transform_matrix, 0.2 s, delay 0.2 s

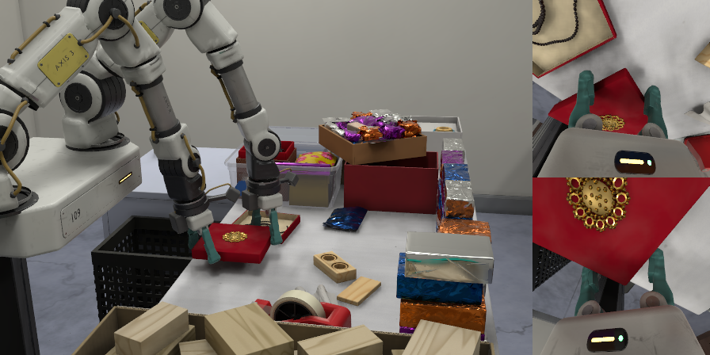R 296 123 44, 15 13 -98, 70 -71 1, 72. L 400 222 47, 1 0 -100, 69 -73 1, 72. Camera 710 -1063 605, -22 92 -31, 97 22 -2
right matrix: 0.698 0.701 0.146 0.296 0.689 -0.713 0.132 0.123 0.197 0.008 -0.980 0.044; gripper: 0.072
left matrix: 0.728 0.686 0.011 0.400 0.686 -0.728 -0.002 0.222 0.007 0.009 -1.000 0.047; gripper: 0.072

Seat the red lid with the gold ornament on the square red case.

right matrix: 0.723 0.664 0.190 0.303 0.644 -0.748 0.162 0.197 0.249 0.006 -0.968 0.062
left matrix: 0.749 0.661 0.040 0.404 0.661 -0.750 0.024 0.285 0.046 0.009 -0.999 0.069
